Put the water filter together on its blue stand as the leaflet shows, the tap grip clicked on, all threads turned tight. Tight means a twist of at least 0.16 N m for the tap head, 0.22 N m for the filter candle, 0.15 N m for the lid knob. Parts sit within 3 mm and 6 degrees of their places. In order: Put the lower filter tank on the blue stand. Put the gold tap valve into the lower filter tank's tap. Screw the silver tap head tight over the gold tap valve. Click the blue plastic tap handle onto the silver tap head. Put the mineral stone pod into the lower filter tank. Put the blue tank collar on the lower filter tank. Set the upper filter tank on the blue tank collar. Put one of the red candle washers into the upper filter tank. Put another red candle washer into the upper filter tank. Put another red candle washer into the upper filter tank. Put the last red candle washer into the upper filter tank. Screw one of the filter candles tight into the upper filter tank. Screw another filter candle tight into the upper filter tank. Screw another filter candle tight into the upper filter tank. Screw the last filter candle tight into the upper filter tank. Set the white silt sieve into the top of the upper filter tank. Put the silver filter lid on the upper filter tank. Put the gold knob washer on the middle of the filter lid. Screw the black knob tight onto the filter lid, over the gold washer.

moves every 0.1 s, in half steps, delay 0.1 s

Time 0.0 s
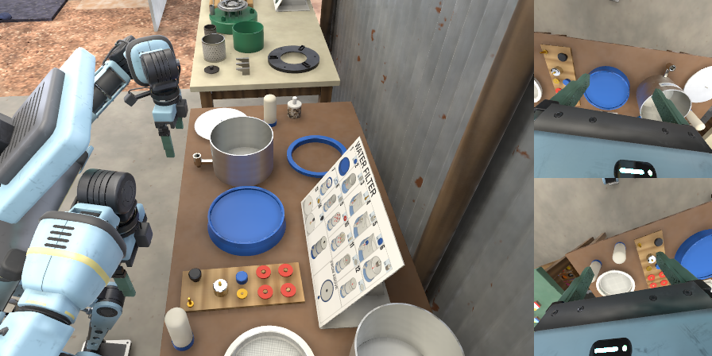C544 R433672367501600500504500600110e414633295 L437670463500600500504500600110e399641526

hold
R500496500 L500496500
R500488500e512512503 L498488500e510504499
R498476500e518516505 L498476500e514502497
R500466500e515504507 L500466500e512492495
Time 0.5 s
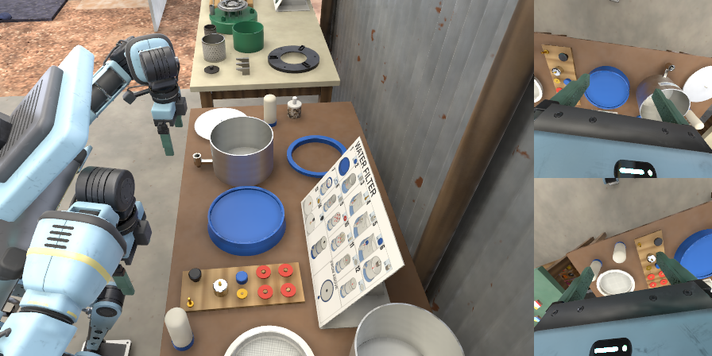C544 R433671367501600500504500600110e415634295 L437668463500600500504500600110e400641525

R500458500e511494509 L500458500e512484493
R498450500500500498500e509488509 L500452500500500498500e511478491
R500454500e507482510 L500454500e510476493
R500456500e505476508 L500454500e506470494
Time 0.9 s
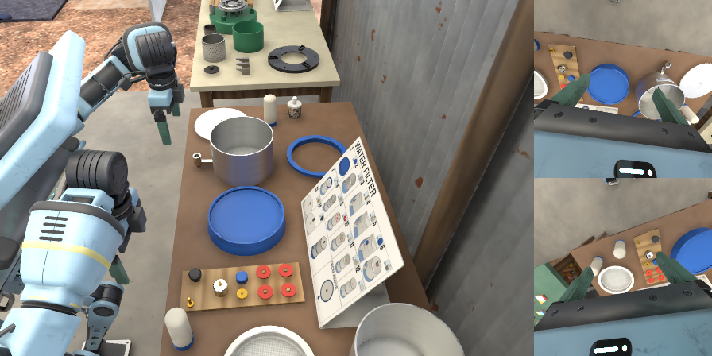C544 R433660367502600500504500600110e417634297 L437658463501600500504500600110e402638524

R500458500e502474506 L500458500e504466494
R500456500e501472508 L500456500e502462496
R500454500e501470508 L500454500e498458496
R500458502e500472506 L500458500e496458496
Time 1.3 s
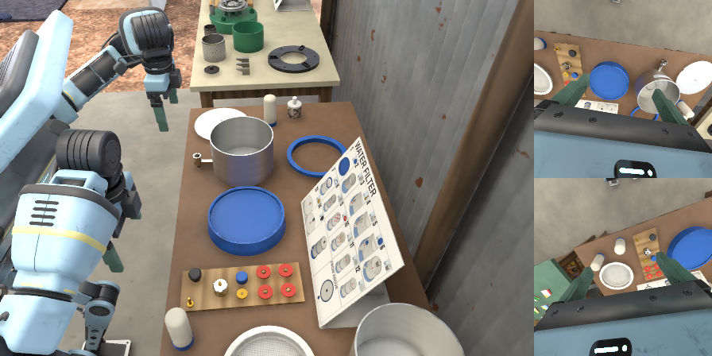C544 R433652367502600500504500600110e418628298 L437649463501600500504500600110e403631523

R500464500e500474506 L500464500e496462498
R500462500e500472504 L500462500e496462498
R500458500e498468504 L500458500e496458498
R500454500e498466506 L500454500e496454496
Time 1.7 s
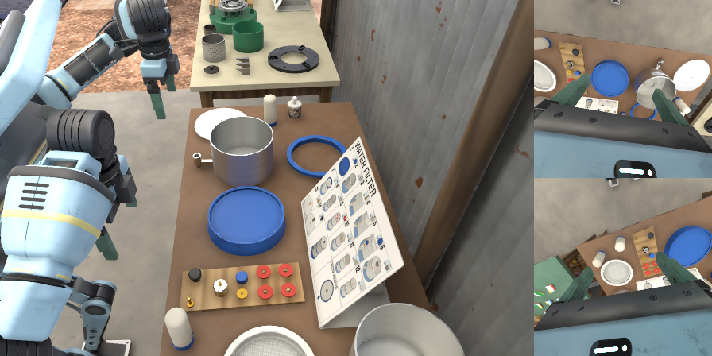C544 R433642367502600500504500600110e418622300 L437639463501600500504500600110e402622523

R500456500e496466506 L500456500e496456496
R500464500e496470504 L500462500e496462498
R500462500e496468504 L500462500e496462498
R500454500e492460505 L500456500e492454499
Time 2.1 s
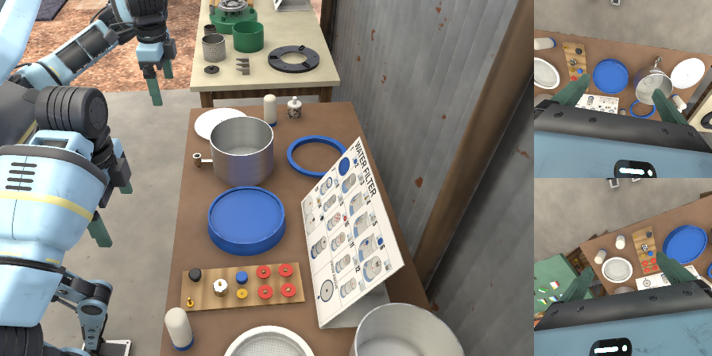C544 R433634367501600500505500600110e417614301 L437631463501600500504500600110e401613522

R500460500e492462503 L500460500e494458498
R500468500e490464501 L500468500e494462498
R502476502e488464499 L502474500e490464501
R502488500e492478499 L502486502e496476500
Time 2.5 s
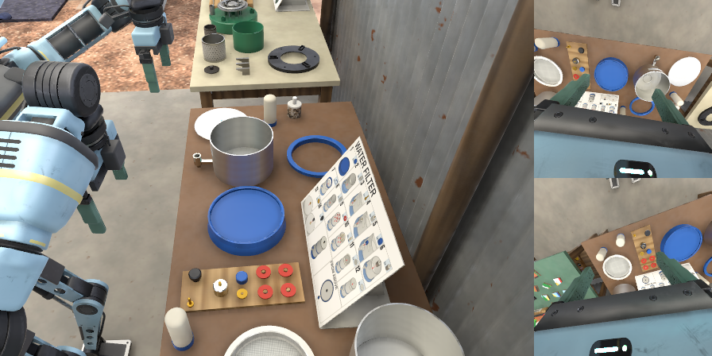C544 R433624367502600500504500600110e416606301 L437621463501600500504500600110e400604521

R502500500500500502500 L502500502500500502500e498494500
R502502500
hold
hold
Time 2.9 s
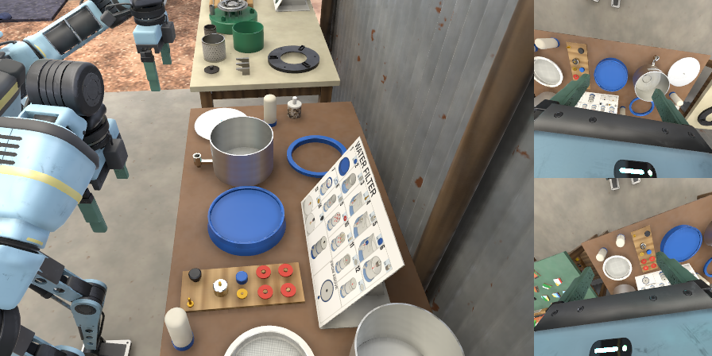C544 R434624367500600500504500600110e415604301 L437621463500600500504500600110e399601521

hold
L511520507e490498507
L525546516500500500460e481494513
L538570527500500500460e481504517
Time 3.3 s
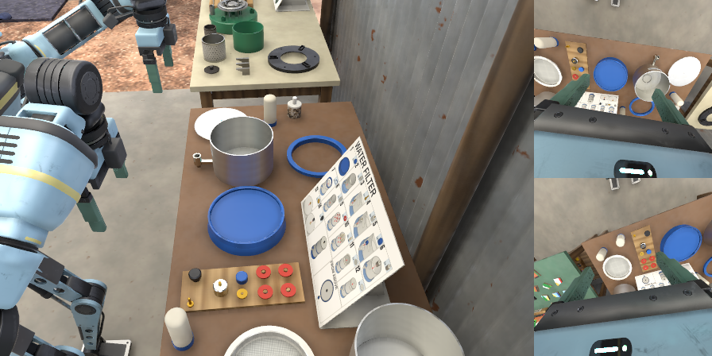C544 R434624367501600500504500600110e415604301 L439624464500600500504500600108e398601522

L546586533500500500460e489520515
L551598537500500500460e495534512
L553602538500500500469
L555600540
